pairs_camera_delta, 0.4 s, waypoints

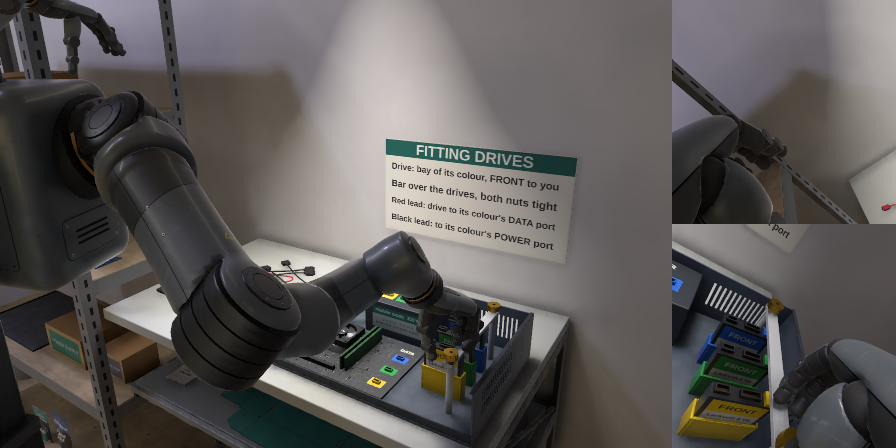R 186 204 917, 7 93 36, 87 -23 42, 45, tips 17 16 124, 26 78 125, 6 77 124, -13 40 67. L -497 -342 1135, 11 82 56, -47 54 -70, 96, tips 17 13 122, 29 -106 123, 6 -107 125, -18 -107 121. Base. Camera 636, -3 -94 -34

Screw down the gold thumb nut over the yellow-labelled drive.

R: position x=+1 y=+5 z=-13 rotation rx=-1.8 ry=-10.1 rz=-1.0 grip=-10 thumb thumb_x=+0 thumb_y=+5 thumb_z=+0 index index_x=-1 index_y=-7 index_z=+0 middle middle_x=+0 middle_y=-5 middle_z=+0 ring ring_x=+0 ring_y=+0 ring_z=+0 | L: position x=-2 y=+0 z=-2 rotation rx=+0.1 ry=+0.0 rz=-0.1 | base forward=+0 left=+0 turn_left=+0.0
